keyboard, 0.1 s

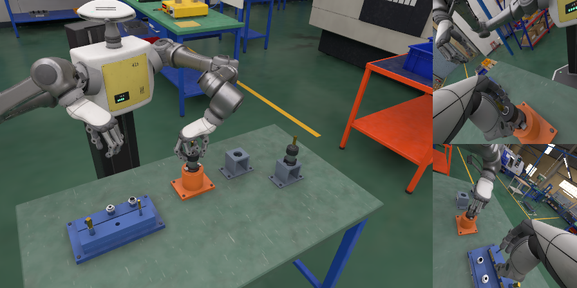R -287 521 699, 0 100 1, 94 0 -34, 30, tips 15 28 134, 25 74 135, 7 74 135, -11 74 131. L -54 626 811, 0 100 1, 97 -1 25, 39, tips 14 -22 134, 27 -77 135, 7 -77 135, -11 -47 60. Base. Camera 774, 2 58 81, 100 -4 0

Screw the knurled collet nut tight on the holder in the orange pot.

L> f1 q12 z11 thumb 0 1 0 index -1 -1 0 middle 0 -1 0 ring 0 1 3
